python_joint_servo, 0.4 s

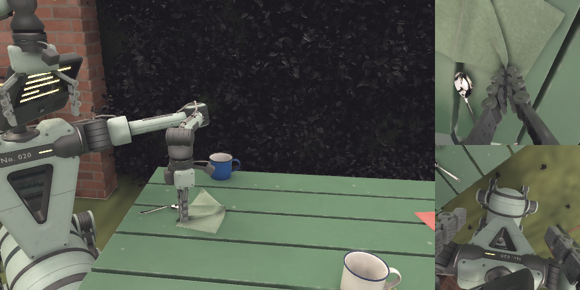R joints 154 15 -99 87 -29 102 -106, 332 29 342, 0 0 -100, 0 -100 0, 116. L joints 110 74 -99 120 100 -96 119, 436 319 22, 0 0 -100, 96 -30 0, 2. Torso joints 153. Camera 1118 -103 553, -73 58 -36, 62 78 1
right.servo_j([2.688, 0.256, -1.726, 1.513, -0.498, 1.778, -1.853])
right.gripper.move(0.116)
left.servo_j([1.918, 1.296, -1.728, 2.094, 1.738, -1.679, 2.071])
left.gripper.move(0.002)
torso.move(0.153)

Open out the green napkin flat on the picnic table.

right.servo_j([2.689, 0.256, -1.725, 1.514, -0.497, 1.777, -1.852])
left.servo_j([1.940, 1.309, -1.703, 2.082, 1.762, -1.721, 1.972])
left.gripper.move(0.000)
